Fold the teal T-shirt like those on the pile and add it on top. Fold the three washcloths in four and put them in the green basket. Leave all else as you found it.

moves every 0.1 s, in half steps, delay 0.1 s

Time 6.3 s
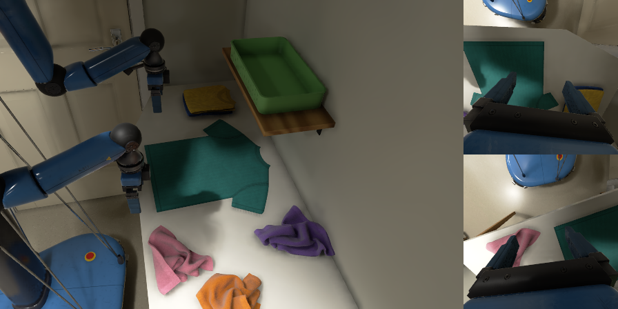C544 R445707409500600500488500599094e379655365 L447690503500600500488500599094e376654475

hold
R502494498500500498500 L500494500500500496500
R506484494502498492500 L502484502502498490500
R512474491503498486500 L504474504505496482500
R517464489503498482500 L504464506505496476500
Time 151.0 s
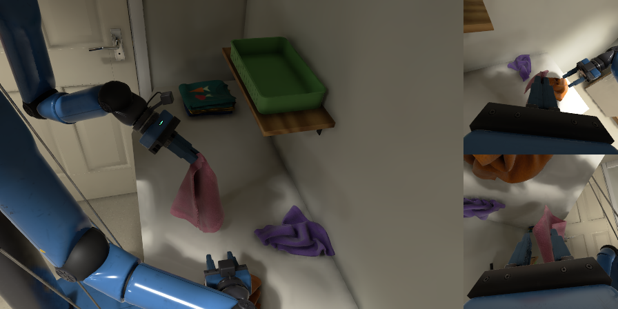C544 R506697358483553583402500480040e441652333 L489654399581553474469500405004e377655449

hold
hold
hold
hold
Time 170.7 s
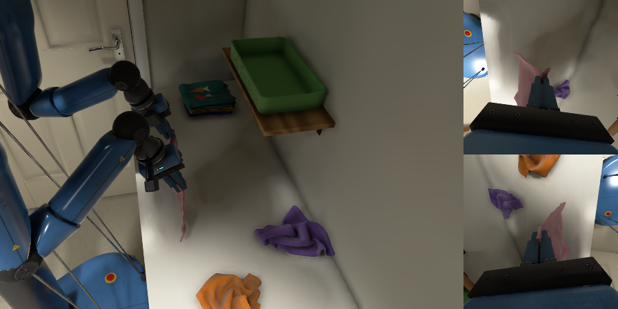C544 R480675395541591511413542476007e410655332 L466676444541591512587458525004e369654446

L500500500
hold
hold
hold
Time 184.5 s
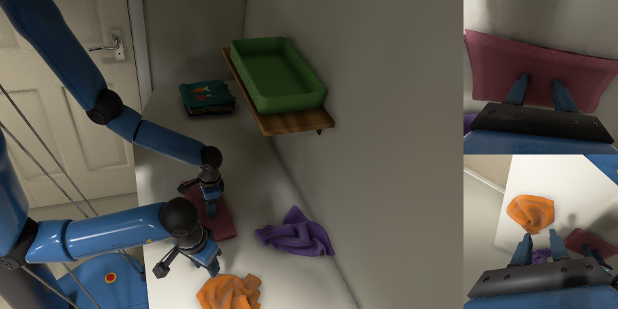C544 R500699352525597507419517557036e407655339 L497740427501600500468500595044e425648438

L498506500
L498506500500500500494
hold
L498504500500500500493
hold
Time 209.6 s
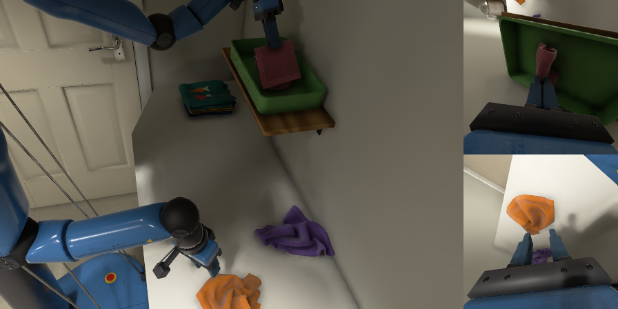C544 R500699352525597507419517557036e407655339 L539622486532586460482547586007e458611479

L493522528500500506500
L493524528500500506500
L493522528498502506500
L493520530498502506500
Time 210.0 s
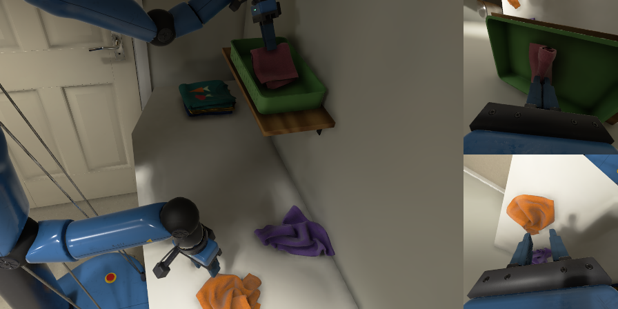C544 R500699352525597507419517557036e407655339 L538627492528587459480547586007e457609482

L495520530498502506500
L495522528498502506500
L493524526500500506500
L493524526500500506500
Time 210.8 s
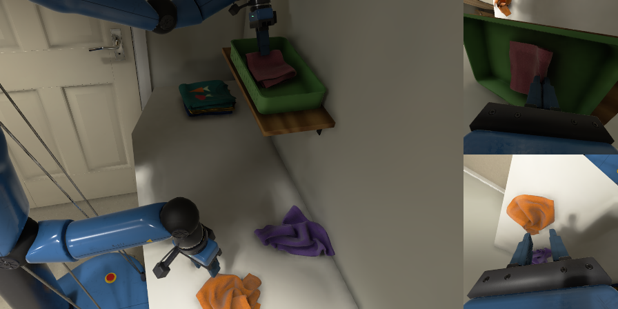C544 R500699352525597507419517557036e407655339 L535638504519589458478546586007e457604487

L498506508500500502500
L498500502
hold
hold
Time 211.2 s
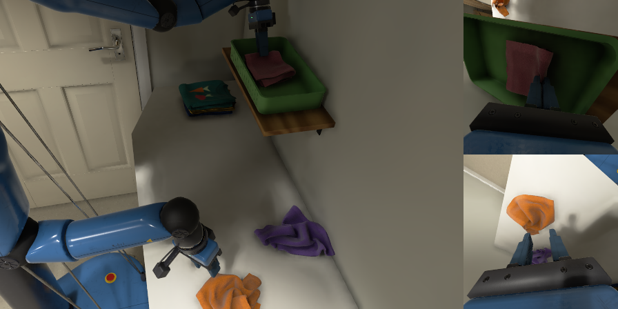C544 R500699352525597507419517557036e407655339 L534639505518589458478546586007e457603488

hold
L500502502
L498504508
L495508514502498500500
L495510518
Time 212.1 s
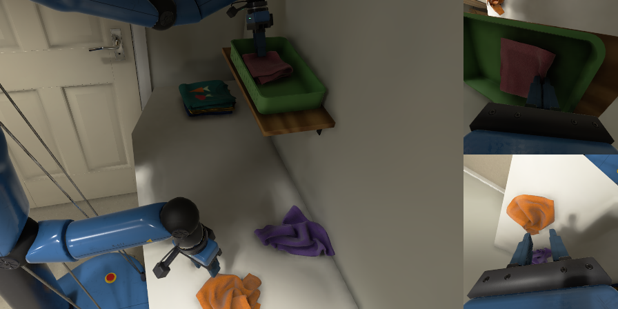C544 R500699352525597507419517557036e407655339 L533642510518590460477543587007e457602490

L495504518504498500500
L497502512504498502500
L498500506
hold
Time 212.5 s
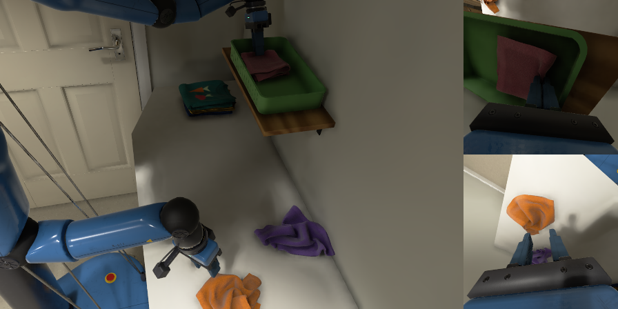C544 R500699352525597507419517557036e407655339 L532643514517591463476541588007e457601491

hold
hold
L500500500500502498515
hold
L500496498
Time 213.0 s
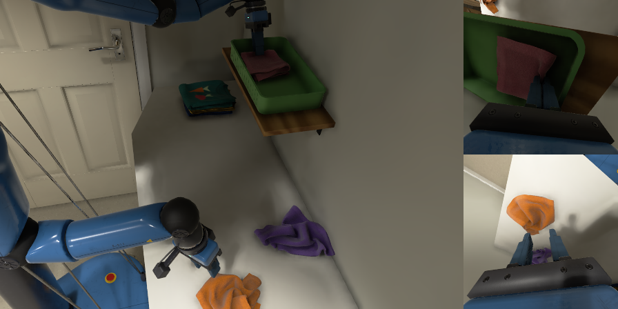C544 R500699352525597507419517557036e407655339 L532643514518591462477541588007e456602491

L502494496
L502494494
L500492494
L500492496
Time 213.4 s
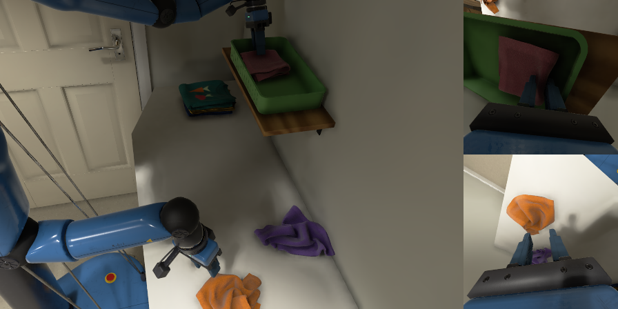C544 R500699352525597507419517557036e407655339 L532642513518591463477541588022e457602490

L500490498
L498486502502500498500
L496480504504498496500
L494470504504498494500
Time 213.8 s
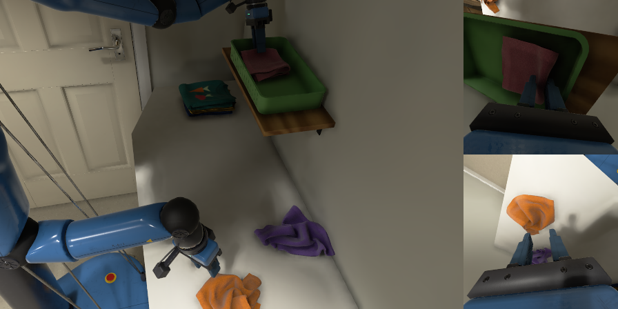C544 R500699352525597507419517557036e407655339 L532638513519591464477540589022e456603490

L494462504506498492500
L492460502509498488500
L490460500511496486500
L488462497513496485500
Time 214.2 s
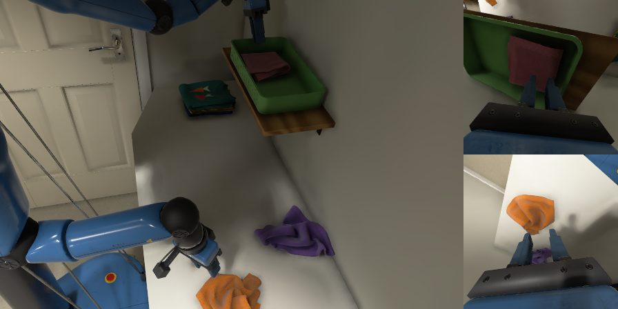C544 R500699352525597507419517557036e407655339 L530629513530591472478535591022e454608489

L488462493515496483500
L488464491515494481500
L488464491515494483500
L490470494513496487500
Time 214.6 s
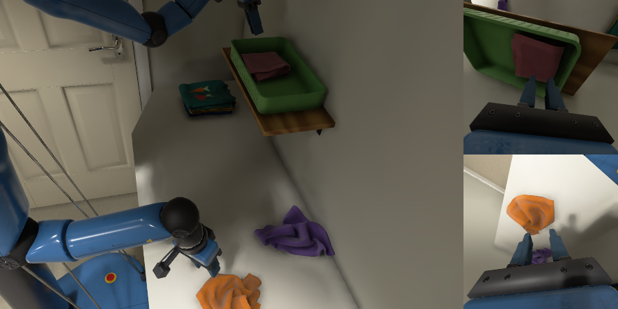C544 R500699352525597507419517557036e407655339 L528622512541589483479528594022e450616486

L492480496508498490500
L496490498
L500498500500500498500
hold
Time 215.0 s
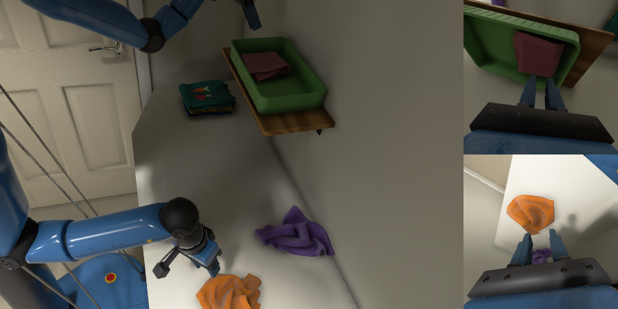C544 R500699352525597507419517557036e407655339 L527619511546588487479525595022e449618485

hold
L498498500
L498498500
R504500502 L492500498502500498500
R510504504500500502500 L482502493506502492500
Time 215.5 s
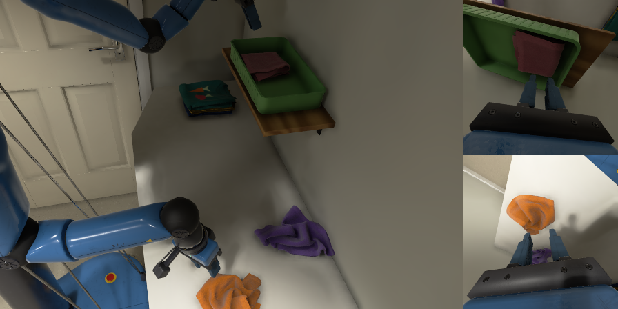C544 R500699352525597507419517557036e407656339 L527619511546588487479525595022e448619485

R516506507498500504500 L467502486513504487500
R522508509498500504500 L451502478517504483500
R526512511500500506500 L439500473519504483500
R528512509500500506500 L437500473521506483500
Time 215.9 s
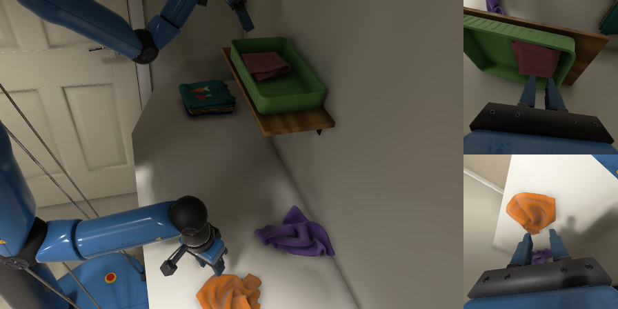C544 R504701354522597506419515557036e414656340 L518619508555583495484517597022e439631479

R530512509498500506500 L439504473521506481503
R529514511498500506500 L445512475521506479500
R527514513498500506497 L451520476517510483500
R526514511498500504497 L459530476508518490500
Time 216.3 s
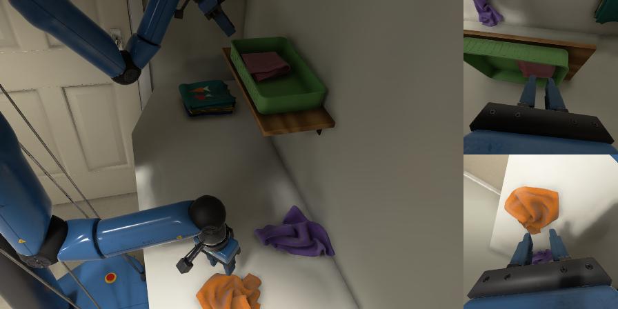C544 R511704356517598505418512557036e423656341 L505621502567574505490503599022e425643471

R524514509500500504497 L465542476502524494500
R524514509500500504500 L471552479500528496500
R522514507498500504500 L475558479498530496500
R522514507498500506500 L475560477498530498500
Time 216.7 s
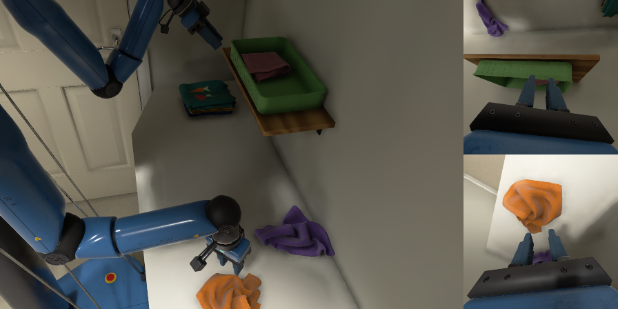C544 R516707358514599504418509556033e430655342 L498631497571571493509500600025e414649466

R524514509 L475560477500530498500
R524516509500500504500 L475560479500530496500
R522518509500500506500 L475560479498528496503
R520518507498500504500 L475558477498528498500
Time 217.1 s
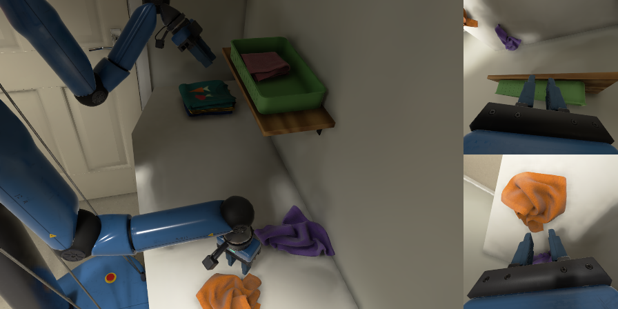C544 R521711360510599503418507556033e438653344 L492644492569568477532500595025e405653461

R518518507498500504500 L475558477498530498500
R516518507500500504500 L475558477498530496500
R516518507500500504500 L477558475496528496500
R514518505 L477556473492526494500
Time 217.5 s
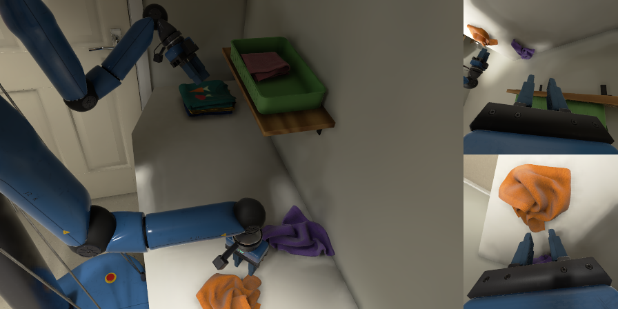C544 R525715362506600502417504556033e444652345 L487658486564566460552501585028e400654457

R512516505500500502500 L477554471490526494500
R510516504 L477554471492528494500
R510518504498500502500 L477554473492528494500
R510520502 L477554473492528494500
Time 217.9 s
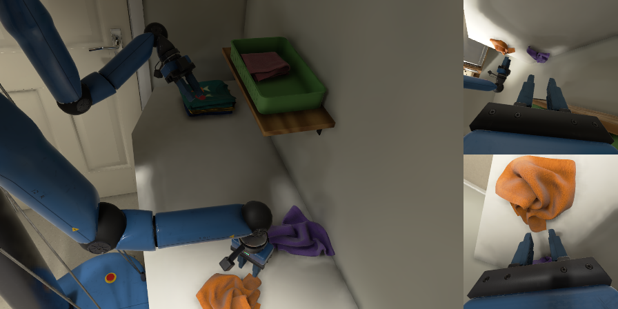C544 R528719363505600502417503556033e448650346 L482670480557560443569502572028e397655455

R510520502500500502500 L477552473492528494500
R510518504500500504500 L477552473492526494500
R508518504 L477554473492526496500
R508520504500500502500 L477554473492528496500
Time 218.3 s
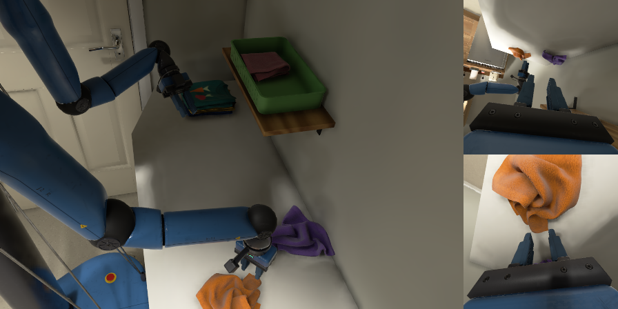C544 R530724364502600501417502556033e452648348 L477682474546553429583503556028e397655455

R510520504500500502500 L477552473492528494500
R510520504 L477552473492526494500
R508518502500500502500 L479546477494524494500
R504514502 L483536483496518496500
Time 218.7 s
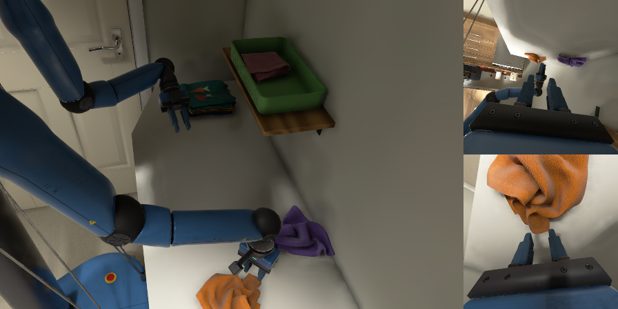C544 R532729365501600500417500556033e457646349 L472694468533546417593501537028e400654458

R504506500 L488522489496512498500
R500502500 L494508496
hold
hold
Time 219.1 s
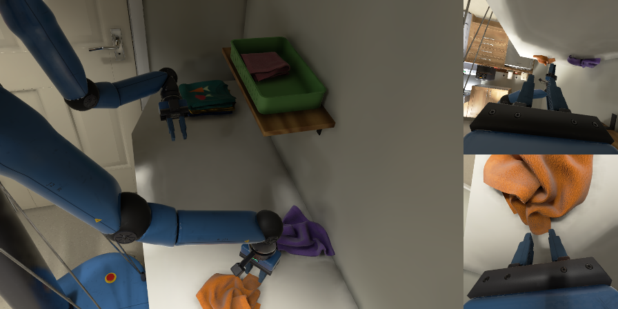C544 R533730365500600501417500556033e458646349 L470698466527543414595500530028e401654459

L500500500
R500504500498502500500
R498510498498504500500
R496516498500506500496
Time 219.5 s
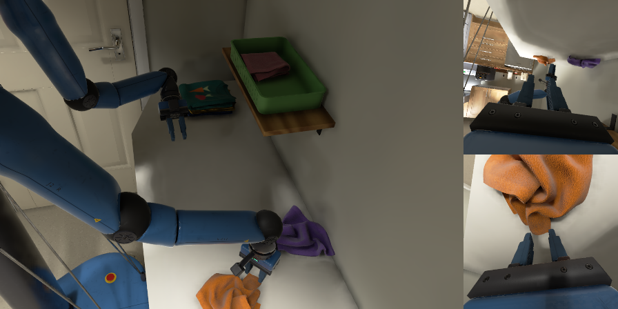C544 R533731365500600500418501557033e459645349 L470698466527544414595500530028e401654459

R492522498500508502500
R492526498500508500500
R494528496500506500500
R496526496500506500500
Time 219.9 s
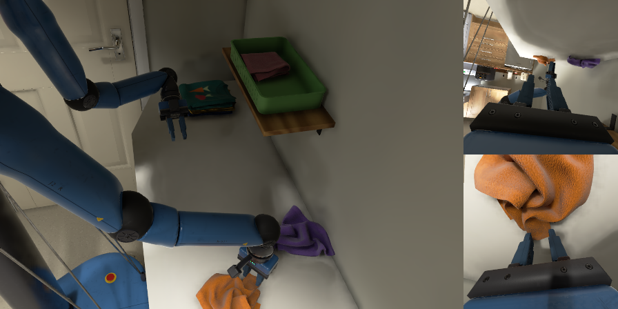C544 R531736364500600500421500561029e460645349 L470698466527544414595500530028e401654459

R498520498
R498512500500502500497
R498504500500500500496
R498504500500500500500
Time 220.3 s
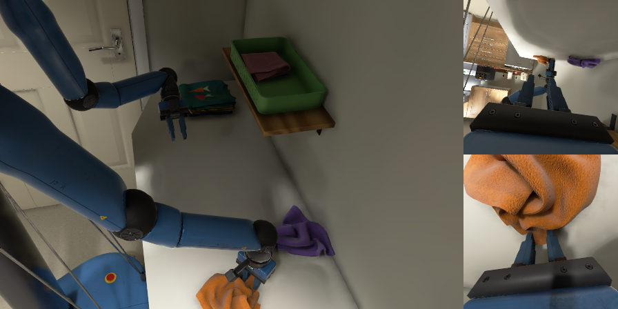C544 R531739364500600499423500564025e462644349 L470698466527544414595500530028e401654459

R498504500500500500503
hold
hold
hold
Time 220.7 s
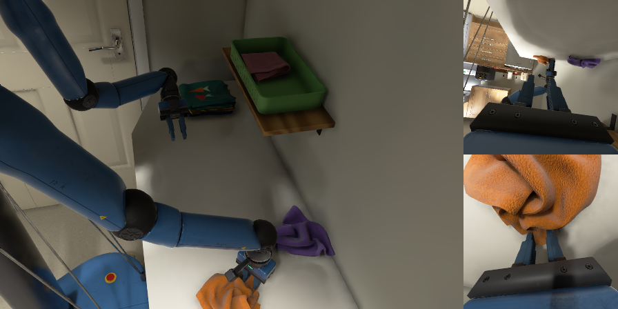C544 R531739364500600499423501563028e461644350 L470698466527544414595500530028e401654459

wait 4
R498504500
hold
hold
hold
R498506500500500502494
hold
R498504500502500500500
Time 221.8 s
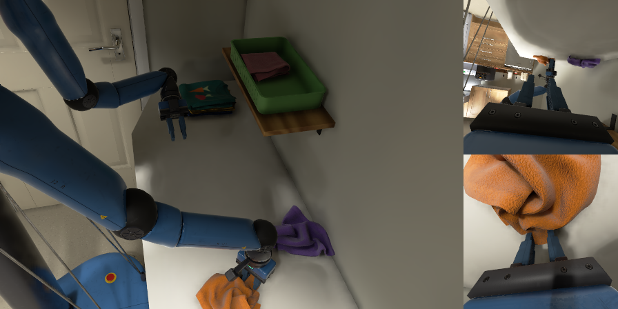C544 R531739364500600499423501563028e462643350 L470698466527543414595500530028e401654459

hold
hold
hold
R498506500500500502495
hold
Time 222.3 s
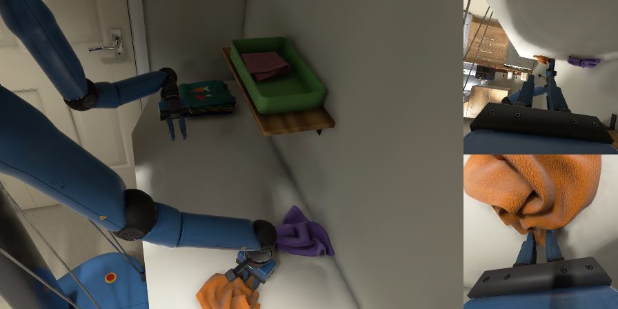C544 R531739364500600499423501563018e462643350 L470698466527544414595500530028e401654459

R496504500
hold
R496506500502500500495
hold
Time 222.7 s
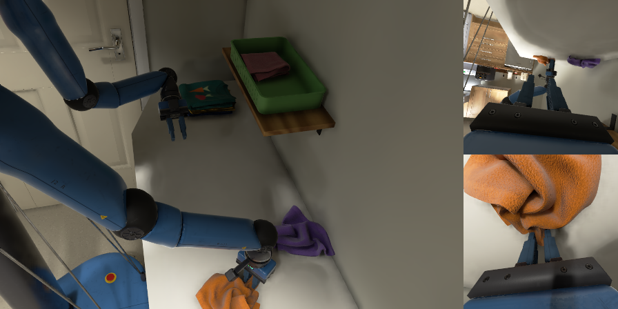C544 R531739364500600499423501563014e462644350 L470698466527544414595500530028e401654459

hold
hold
R498506500500500502493
R498506500500500502493
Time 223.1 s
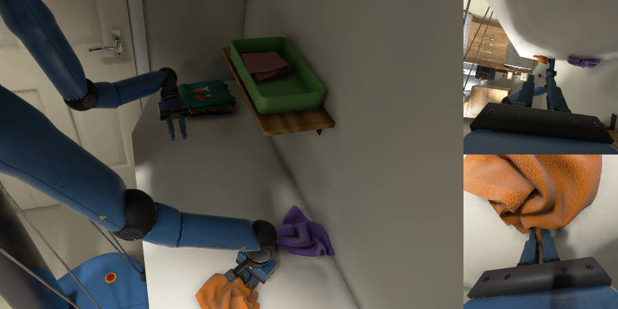C544 R531740364500600499423501564009e462643350 L470698466527543414595500530028e401654459

R496506500
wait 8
R496508500
hold
R496506500
hold
hold
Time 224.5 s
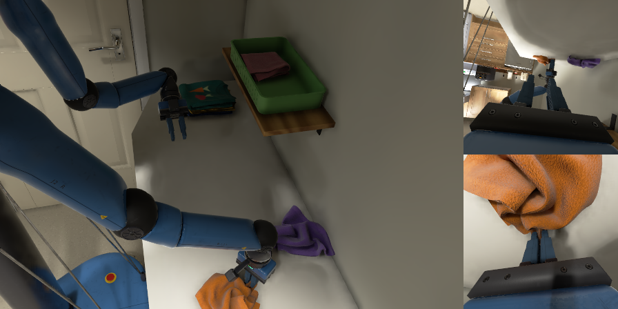C544 R531739364500600499423501564008e462643350 L470698466527544414595500530028e401654459

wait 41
R500500500500500500500
R498496500
R494494500502500500500
R494486502
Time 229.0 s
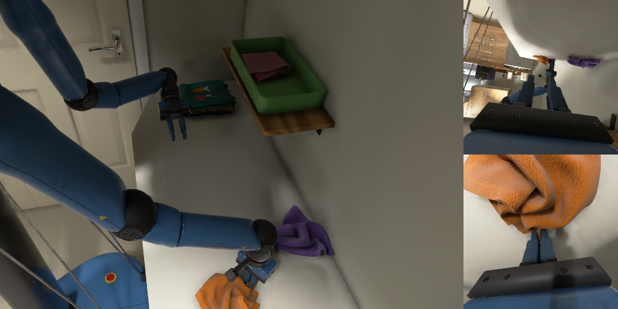C544 R531738364500600500423500564008e460644349 L470698466527544414595500530028e401654459

R496476502
R496470504502500498500
R496470506502500496500
R494472506
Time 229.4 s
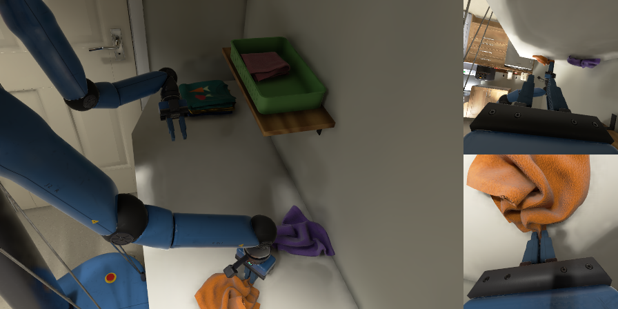C544 R530733365502600501423501564008e455647348 L470698466527544414595500530028e401654459

R496472506500500498500
R498474506500500496500
R496474506
R496478504502500498500
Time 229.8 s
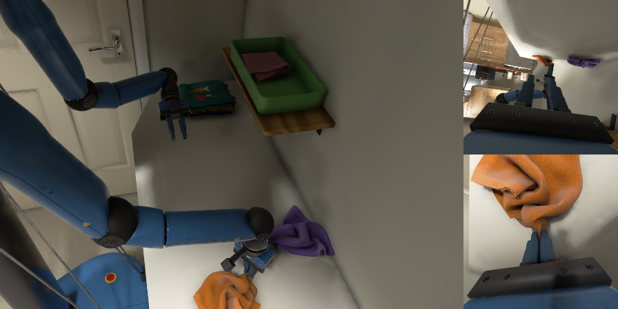C544 R529727366504600501423502564008e451649348 L470698466527544414595500530028e401654459

R498484502
R498492500500500498500
hold
hold
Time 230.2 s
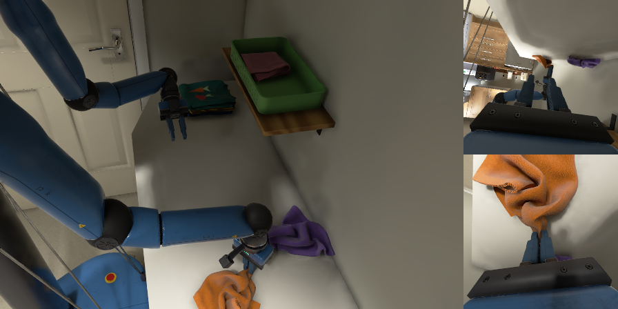C544 R528724366505600502423503564008e449650348 L470698466527544414595500530028e401654459

hold
R498486504500500498500
R496470506502502496500
R494454508502502494500
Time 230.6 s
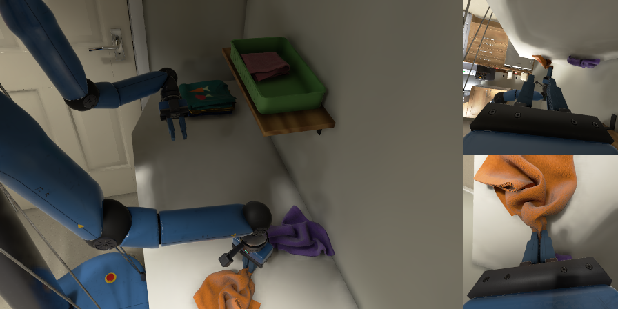C544 R528721367507600503423503564008e447650347 L470698466527544414595500530028e401654459

R492442510502504492500
R491436512502504492500
R489436514504504492500
R491436514504504492500
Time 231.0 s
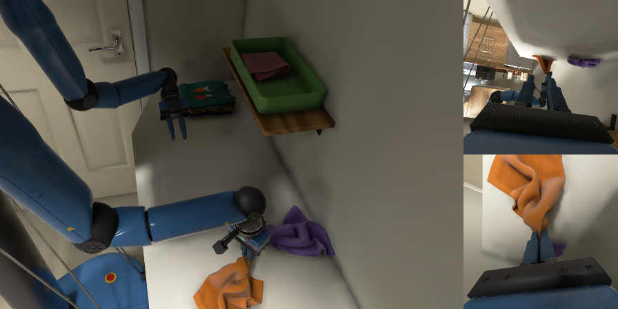C544 R526708369513599505425507566008e441652347 L470698466527543414595500530028e401654459

R489438512502504492500
R489438516504504490500
R485440519506504490500
R481442521509504488500
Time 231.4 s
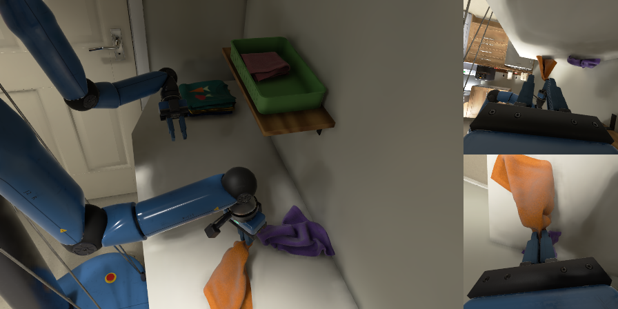C544 R524694373520598508428509569007e437654346 L470698466527544414595500530028e401654459

R479442525511502486500
R479444529511502486500
R477446529513502487500
R477446529513502487500
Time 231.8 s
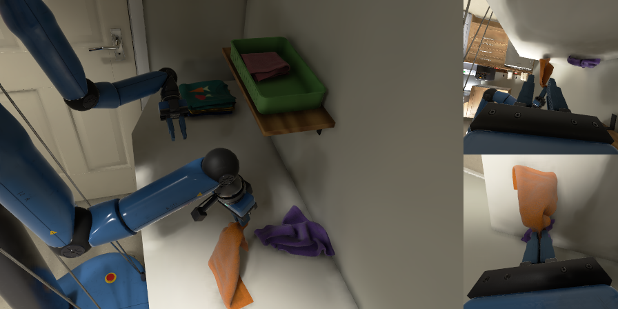C544 R519681379531594516430511571007e430655345 L470698466527543414595500530028e401654459

R477446529513502487500
R477446529513502487500
R475446531513502487500
R475448531513504485500
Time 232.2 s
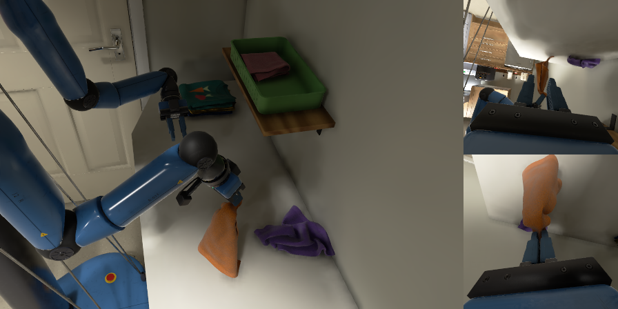C544 R513669386541588524433511573007e425656344 L470698466527544414595500530028e401654459

R472450533513502485500
R468456541513500487500
R466466546515498489500
R464476550517496489500
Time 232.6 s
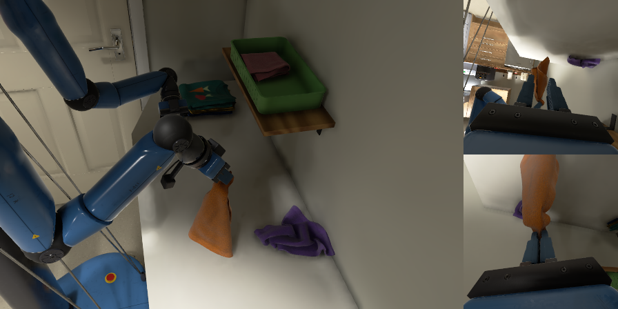C544 R505659396551580534434510574007e420656342 L470698466527544414595500530028e401654459

R462484552516494491500
R459488554516492491500
R459490554516492491500
R459490554516492493500
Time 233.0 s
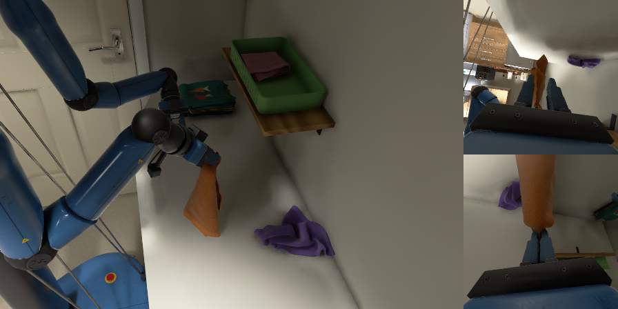C544 R497657406553572544431507572007e413656337 L470698466527544414595500530028e401654459

R461490554516492493500
R461492554516494491500
R459490554516494491500
R458490552516492491500
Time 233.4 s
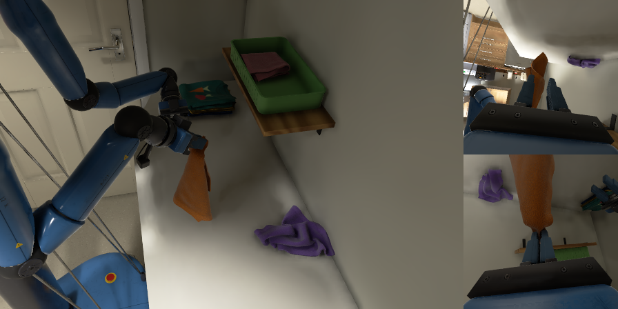C544 R489654419555563555428503569007e411656333 L470698466527544414595500530028e401654459

R462490552516492493500
R468492543512494495500
R477494529510496494500
R487498515
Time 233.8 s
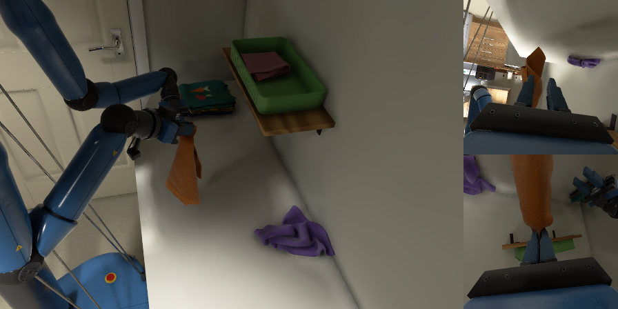C544 R481653428556554563425500566007e410655330 L470698466527544414595500530028e401654459

hold
R500498500500498500500
hold
hold
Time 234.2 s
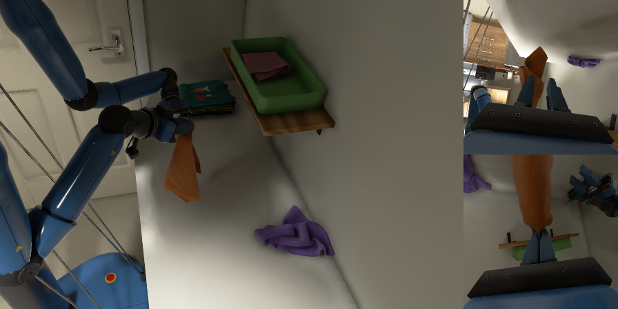C544 R481653429556553564425500566007e410655330 L470698466527544414595500530028e401654459

hold
hold
hold
hold
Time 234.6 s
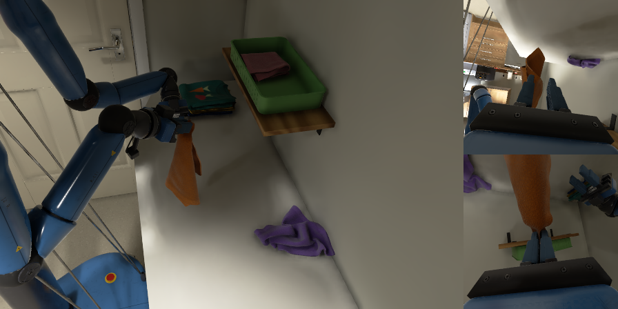C544 R481653429556553564425500566007e410655330 L470698466527544414595500530028e401654459

hold
hold
hold
hold
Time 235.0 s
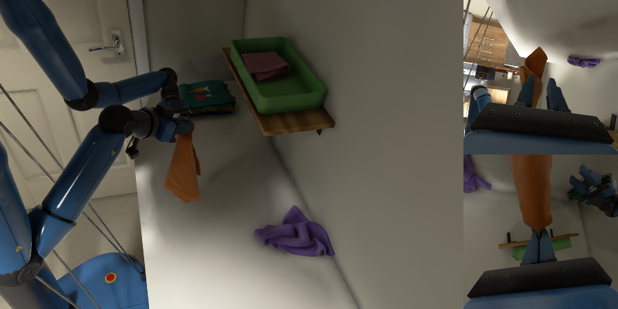C544 R481653429556553564425500566007e410655330 L470698466527544414595500530028e401654459

hold
hold
hold
hold
